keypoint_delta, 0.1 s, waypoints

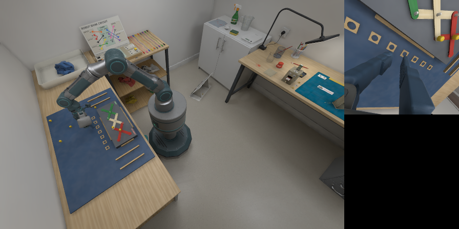R -576 866 496, 24 95 -18, 75 -30 -59, 22. Base. Camera 1778, -2 83 56, 100 2 0

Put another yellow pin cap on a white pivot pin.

R446503511495501496487501487 B501500500
